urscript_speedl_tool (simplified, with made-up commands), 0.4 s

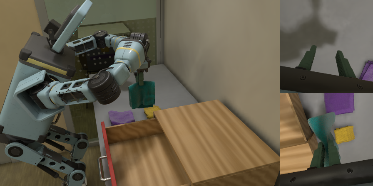R -20 519 1017, -1 100 -1, -24 0 97, 11. L -48 687 1352, 0 100 0, 9 0 -100, 46. Base. Camera 793, -2 50 87, 100 5 0

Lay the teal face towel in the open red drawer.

right: speedl(in_tool([0.000, 0.000, 0.000, 0.00, 0.00, 0.00]), a=5)
right: rq_move(243)
left: speedl(in_tool([0.000, 0.000, 0.000, 0.00, 0.00, 0.00]), a=5)
left: rq_move(148)
set_base([-0.092, -0.089, 0.032])
